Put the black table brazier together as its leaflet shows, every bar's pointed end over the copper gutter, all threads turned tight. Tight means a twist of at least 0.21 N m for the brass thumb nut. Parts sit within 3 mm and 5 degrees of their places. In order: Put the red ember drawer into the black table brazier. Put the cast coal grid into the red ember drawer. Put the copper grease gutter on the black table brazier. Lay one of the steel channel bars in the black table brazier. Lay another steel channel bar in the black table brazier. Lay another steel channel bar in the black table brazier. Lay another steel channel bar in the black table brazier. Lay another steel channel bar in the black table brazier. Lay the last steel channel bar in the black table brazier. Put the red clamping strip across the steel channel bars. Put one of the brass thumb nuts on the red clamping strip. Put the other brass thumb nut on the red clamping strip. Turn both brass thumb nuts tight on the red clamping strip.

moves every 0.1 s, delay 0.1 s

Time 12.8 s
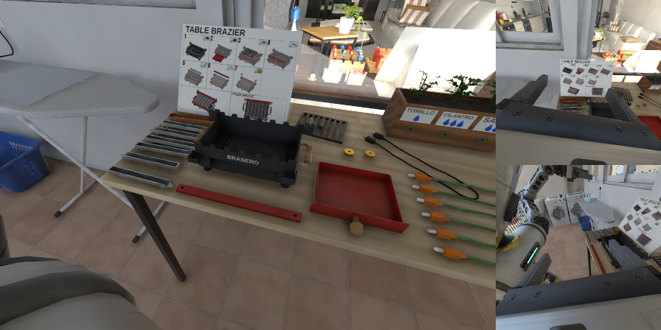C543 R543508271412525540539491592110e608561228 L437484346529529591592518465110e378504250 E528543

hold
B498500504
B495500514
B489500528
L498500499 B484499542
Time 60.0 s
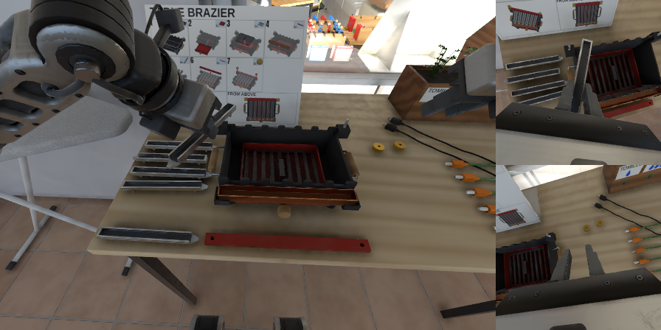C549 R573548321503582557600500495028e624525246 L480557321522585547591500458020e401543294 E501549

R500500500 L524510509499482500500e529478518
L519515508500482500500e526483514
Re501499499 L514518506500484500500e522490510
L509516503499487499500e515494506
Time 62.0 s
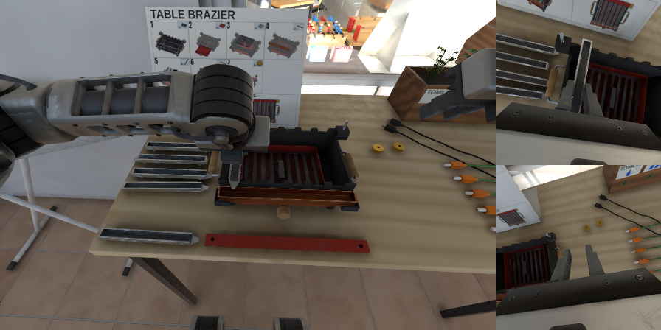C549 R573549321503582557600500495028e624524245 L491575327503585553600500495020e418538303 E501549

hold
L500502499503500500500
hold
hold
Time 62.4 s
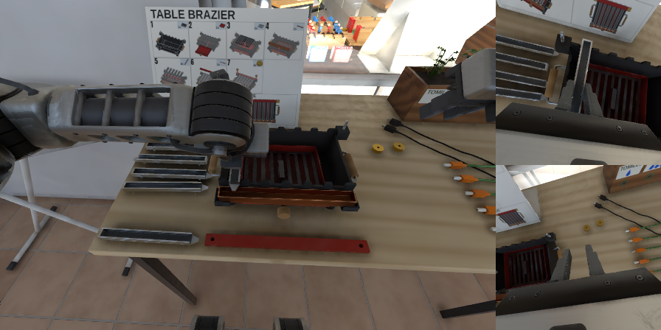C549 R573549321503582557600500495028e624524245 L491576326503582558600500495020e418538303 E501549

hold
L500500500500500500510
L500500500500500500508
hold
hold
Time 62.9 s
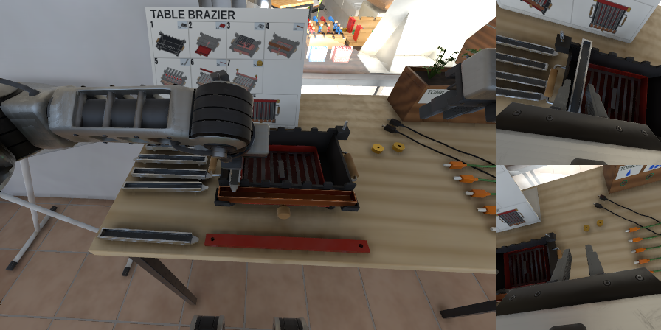C549 R573549321503582557600500495028e624524245 L491576326503582558600500495030e418539303 E501549

L500499500
L500494500
L499488500500501500500
L497482501500504500500
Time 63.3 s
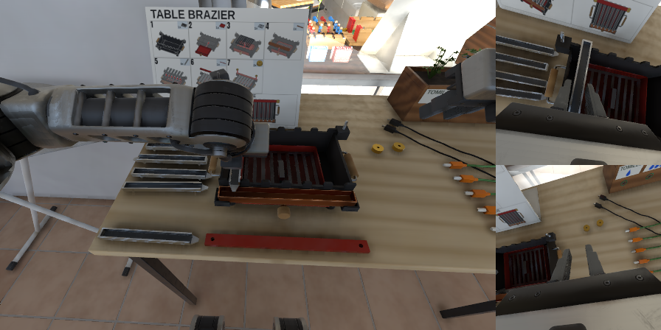C549 R573549321503582557600500495028e624524245 L491575326503582557600500495028e418538303 E501549

L495479503500508500500
L491482504500513500500
L486489506500517500508
L483495507500519500500
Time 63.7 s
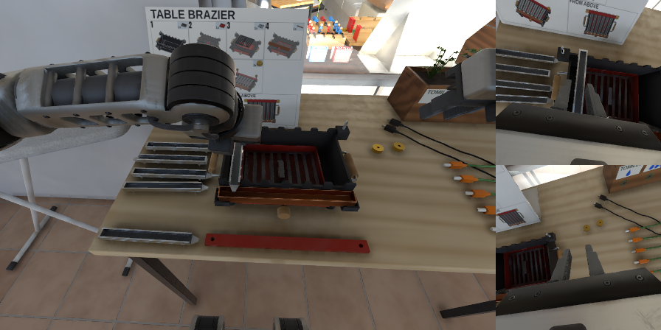C549 R573549321503582557600500495028e624524245 L489567327510582557599500483028e412534301 E501549

L482500507500519500500
L481503507500519500500
L481505507500520500500
L481506507500519500500
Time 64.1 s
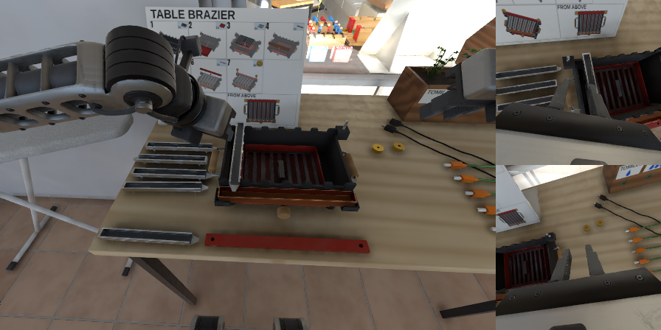C549 R573549321503582557600500495028e624524245 L481567330525582552590500456036e397534293 E501549

L482506506500519500500
L482507506500519500500
L482507506500519500500
L481507506500519500500
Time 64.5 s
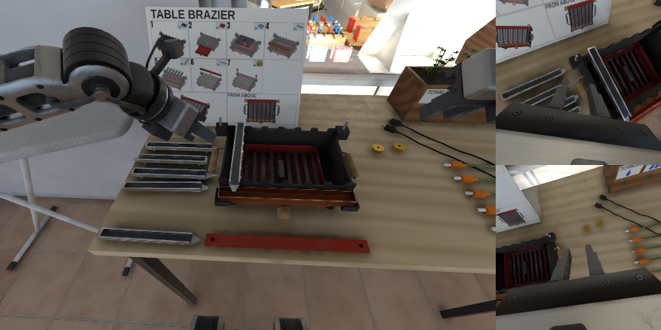C549 R573549321503582557600500495028e624524245 L473569333539582542574500433036e386535283 E501549

L482508505500520500500
L482509505500520500500
L482510505500519500500
L482510505501519500500
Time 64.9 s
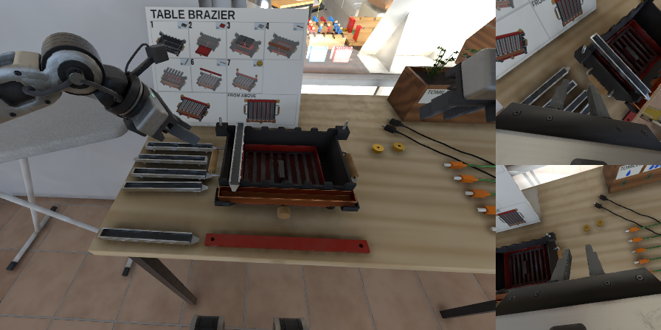C549 R573549321503582557600500495028e624524245 L465573336549582529552499414036e381536277 E501549

L482510505501520501500
L482511505500520501500
L483512504500520500500
L484514503500519500500
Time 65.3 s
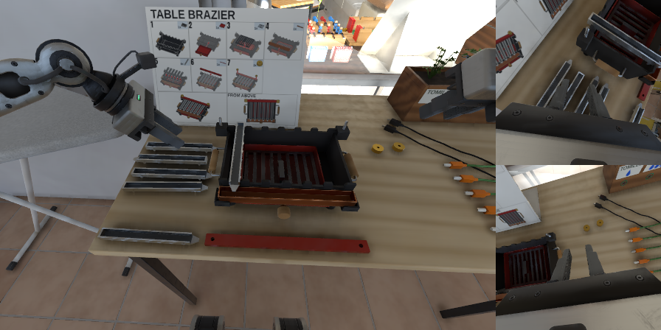C549 R573549321503582557600500495028e624524245 L458577338556582514525500403036e380538275 E501549

L486514502501518500500e505503506
L490512502501515500500e505502506
L493509501500510500500
L496506500500506501500
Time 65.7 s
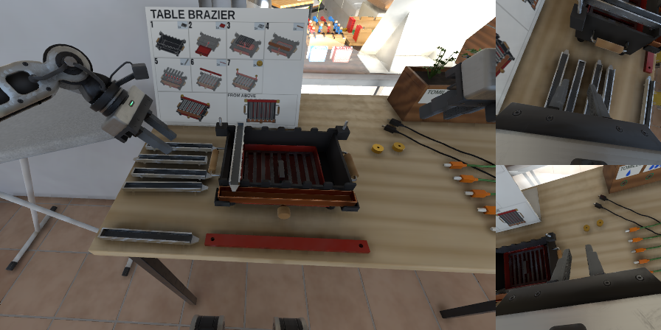C549 R573549321503582557600500495028e624524245 L452583339558581500500500400036e382539277 E501549

hold
L500500500500500500500
hold
L499501500
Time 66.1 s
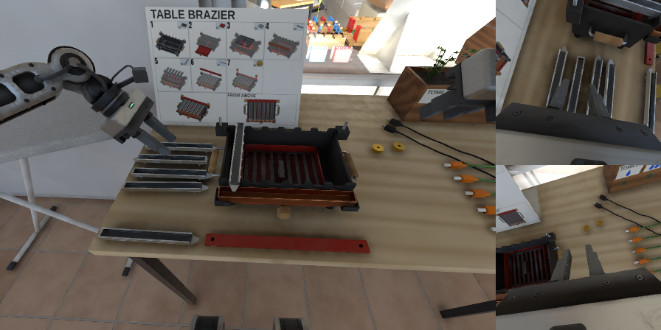C549 R573549321503582557600500495028e624524245 L451584339558582497494500400036e383540278 E501549

L494507501
L490514501
L492520500
L497522500
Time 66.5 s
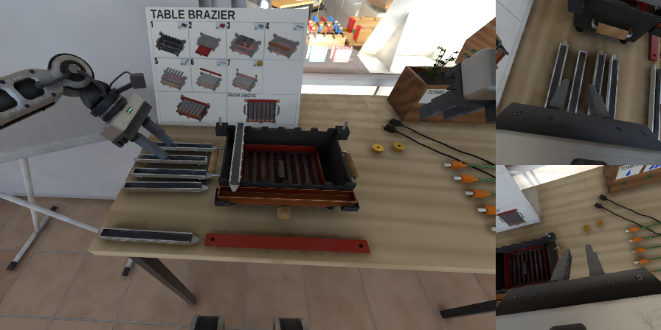C549 R573549321503582557600500495028e624524245 L448588339558582497495500400036e383541277 E501549

L500520500
L500515500
L500509500
L500505500
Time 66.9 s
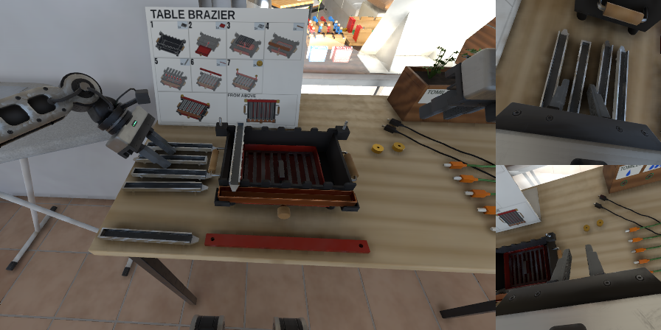C549 R573549321503582557600500495028e624524245 L448596339558582497495500400036e383544277 E501549

hold
hold
L500500500500500501464
hold
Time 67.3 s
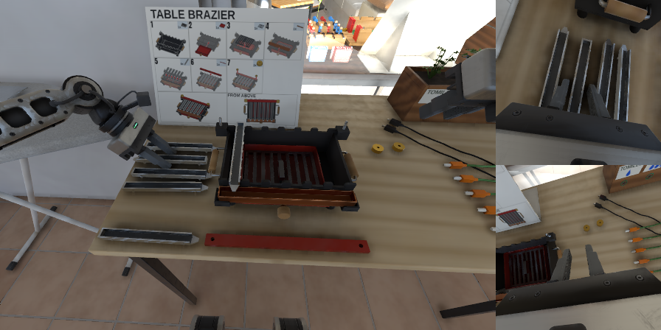C549 R573549321503582557600500495028e624524245 L448597339558582497495500400033e383544277 E501549

L500500500500500500500
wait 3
L500493500500498500500
L500486501500496500500
L501476502500492500500
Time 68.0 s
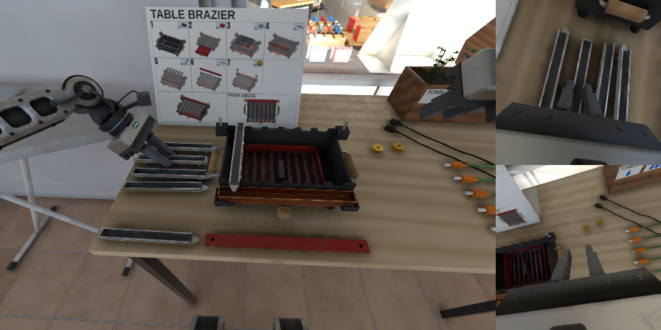C549 R573549321503582557600500495028e624524245 L448596339557582497496500400020e383544277 E501549

L503469501500488501500
L504465501500484501500
L505464501500482500500
L507465500500482500500
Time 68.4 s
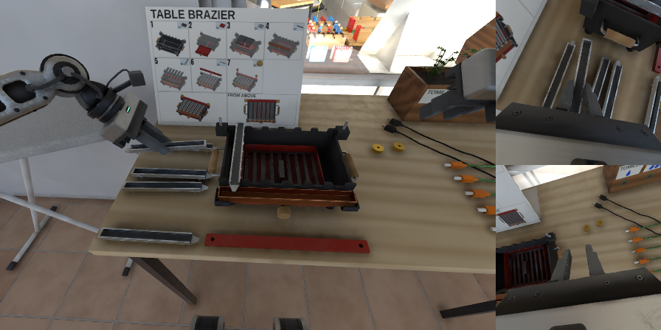C549 R573549321503582557600500495028e624524245 L449584340556583507513500401020e380539274 E501549

L510466499500482501500
L514467498500481501500
L517469496499481500500e501485504
L521473495499482500500
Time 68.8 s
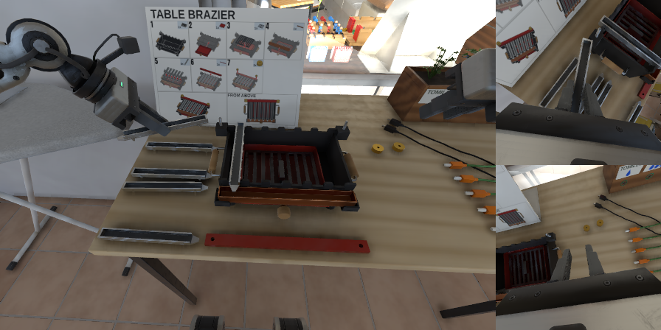C549 R573549321503582557600500495028e624524245 L453569339550583522540501408020e378534273 E501549

L524476495499482500500
L527481493499482500500
L529485492499481500500
L530490491500481500500
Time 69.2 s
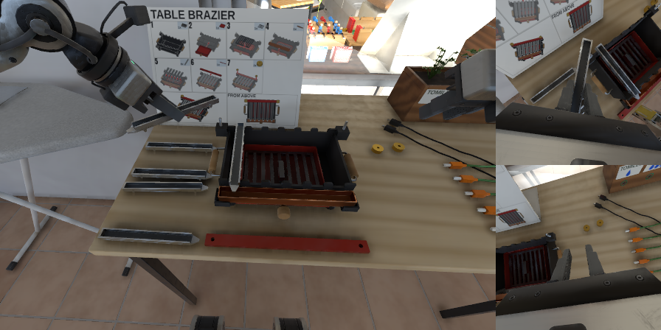C549 R573549321503582557600500495028e624524245 L463559337542584534563500422020e381529278 E501549

L531494491499482500500
L532498491499482500500
L532501491499481501500
L532505490499481500500
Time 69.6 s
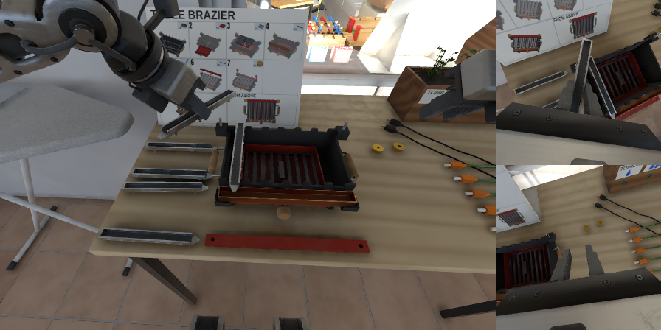C549 R573549321503582557600500495028e624524245 L476557333531585543582500442020e392526289 E501549

L532508490499481500500
L530511490499481500500e543496523
L529513491499482500500e545498520
Re500500499 L526515491499483500500e542501516
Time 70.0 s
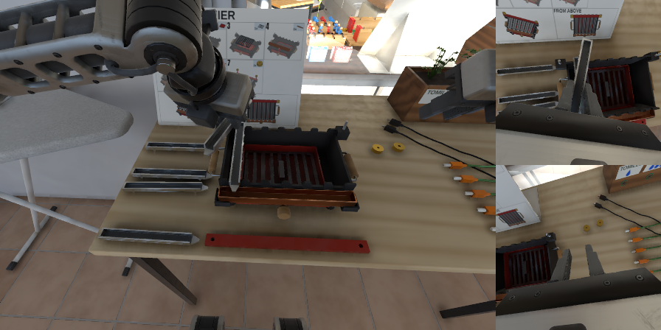C549 R573549321503582557600500495028e624524245 L490560329517585549595500467020e409524300 E501549

L523517492499484500500
L516516494499487500500
L511511496500491499500
L505506497500495499500
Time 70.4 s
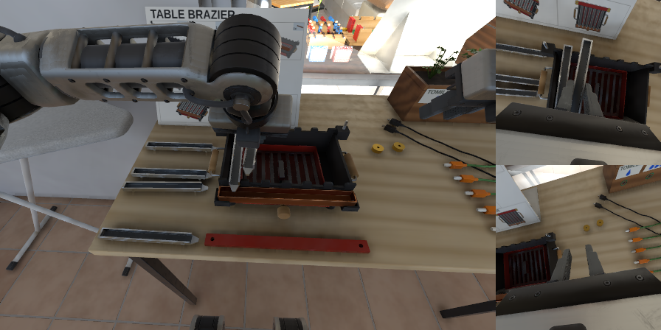C549 R573549321503582557600500495028e624524245 L499567326505586551600500490020e425525305 E501549

hold
hold
L499506500
L499512500500500501500
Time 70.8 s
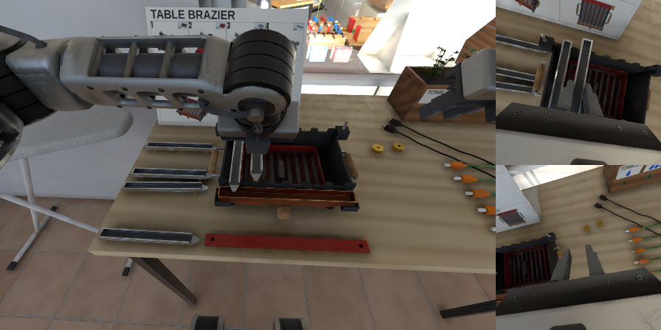C549 R573549321503582557600500495028e624524245 L501568325503586551600500495020e428526306 E501549

L499513500
L500510500
L500507501
L500505502501500499500
